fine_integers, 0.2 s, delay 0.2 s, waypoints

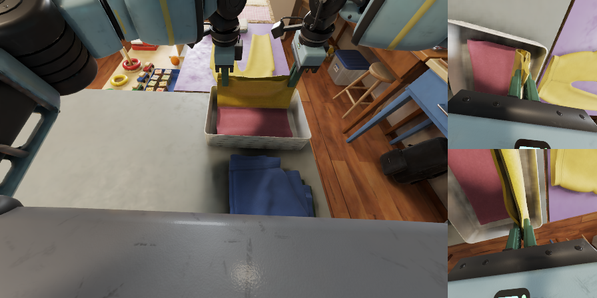R 630 -193 136, 11 -1 -99, 99 1 11, 7. L 631 14 133, 12 -1 -99, 99 1 12, 7. Base. Camera 202 2 430, 51 2 -86, 4 -100 0
62981,-19345,13584,21484,21709,1138,678,63060,1392,13296,21469,21631,1152,715,0,0,0

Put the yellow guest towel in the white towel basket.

59403,-19368,12162,20674,20872,2727,32,59338,1374,11816,20700,20841,2550,496,-16,2,-2
